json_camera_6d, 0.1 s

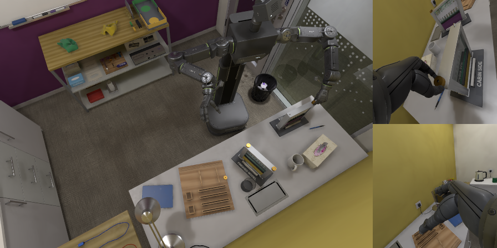R 140 -41 1121, 46 87 16, -72 47 -50, 81, tips 13 -10 103, 18 89 104, 3 90 105, -11 90 102, -24 88 86. L 898 -154 1500, 3 42 91, 31 -87 39, 11, tips 13 -22 104, 13 -55 105, 6 -37 55, -8 -34 50, -17 -33 45. Base. Camera 2291, -2 -43 -90
{"right": {"position": [0.140, -0.041, 1.121], "rotation": [0.515, -0.120, -0.849, -0.723, 0.471, -0.505], "gripper": 0.081, "thumb": [0.013, -0.010, 0.103], "index": [0.018, 0.089, 0.104], "middle": [0.003, 0.090, 0.105], "ring": [-0.011, 0.090, 0.102], "little": [-0.024, 0.088, 0.086]}, "left": {"position": [0.898, -0.154, 1.500], "rotation": [-0.951, -0.268, 0.154, 0.307, -0.868, 0.391], "gripper": 0.011, "thumb": [0.013, -0.022, 0.104], "index": [0.013, -0.055, 0.105], "middle": [0.006, -0.037, 0.055], "ring": [-0.008, -0.034, 0.050], "little": [-0.017, -0.033, 0.045]}, "base": [0.000, 0.000, 0.000]}

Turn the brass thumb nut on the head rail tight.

{"right": {"position": [0.140, -0.041, 1.121], "rotation": [0.515, -0.120, -0.849, -0.723, 0.471, -0.505], "gripper": 0.081, "thumb": [0.013, -0.010, 0.103], "index": [0.018, 0.089, 0.104], "middle": [0.003, 0.090, 0.105], "ring": [-0.011, 0.090, 0.102], "little": [-0.024, 0.088, 0.086]}, "left": {"position": [0.898, -0.153, 1.499], "rotation": [-0.702, -0.636, 0.321, 0.712, -0.643, 0.282], "gripper": 0.000, "thumb": [0.012, -0.031, 0.102], "index": [0.015, -0.045, 0.102], "middle": [0.006, -0.037, 0.054], "ring": [-0.008, -0.034, 0.049], "little": [-0.017, -0.034, 0.044]}, "base": [0.000, 0.000, 0.000]}
